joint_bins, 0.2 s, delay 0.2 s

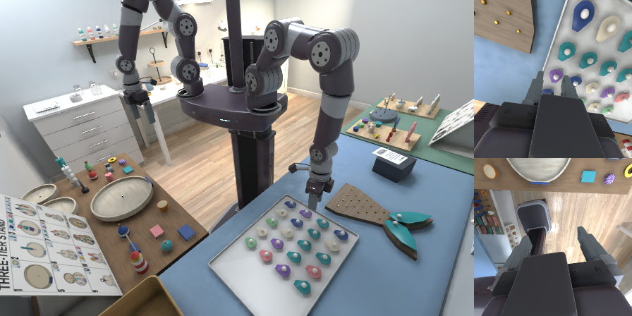R joints 27 -9 32 130 0 27 -27, 259 -289 1099, 0 0 -100, 0 -100 0, 94. L joints 68 35 48 99 5 -3 14, 161 448 876, 0 1 -100, 100 -4 0, 38. Torso joints 836. Base. Camera 753 563 1489, -65 -49 -58, -55 83 -8

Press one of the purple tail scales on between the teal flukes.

128 128 128 128 128 128 128 255 128 130 129 127 121 126 137 103 128 128 128 128
